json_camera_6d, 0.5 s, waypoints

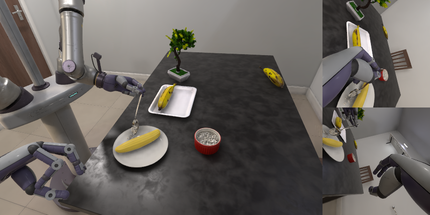R -188 151 387, 83 53 17, 50 -85 18, 41, tips 16 23 136, 25 80 138, 5 80 138, -11 31 88. L -76 -59 691, 73 44 -52, -60 7 -79, 0, tips 16 -45 136, 23 -57 138, 5 -58 137, -11 -28 70. Camera 523, -6 -80 -59
{"right": {"position": [-0.188, 0.151, 0.387], "rotation": [-0.243, 0.063, 0.968, 0.498, -0.848, 0.180], "gripper": 0.041, "thumb": [0.016, 0.023, 0.136], "index": [0.025, 0.080, 0.138], "middle": [0.005, 0.080, 0.138], "ring": [-0.011, 0.031, 0.088]}, "left": {"position": [-0.076, -0.059, 0.691], "rotation": [0.319, -0.894, -0.315, -0.603, 0.065, -0.795], "gripper": 0.000, "thumb": [0.016, -0.045, 0.136], "index": [0.023, -0.057, 0.138], "middle": [0.005, -0.058, 0.137], "ring": [-0.011, -0.028, 0.070]}}

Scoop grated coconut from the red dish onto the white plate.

{"right": {"position": [-0.188, 0.151, 0.387], "rotation": [-0.243, 0.063, 0.968, 0.497, -0.849, 0.180], "gripper": 0.040, "thumb": [0.017, 0.022, 0.136], "index": [0.025, 0.079, 0.138], "middle": [0.005, 0.080, 0.138], "ring": [-0.011, 0.031, 0.088]}, "left": {"position": [-0.101, -0.046, 0.640], "rotation": [0.136, -0.771, -0.622, -0.718, 0.356, -0.599], "gripper": 0.000, "thumb": [0.020, -0.075, 0.122], "index": [0.021, -0.035, 0.127], "middle": [0.005, -0.045, 0.130], "ring": [-0.011, -0.028, 0.070]}}
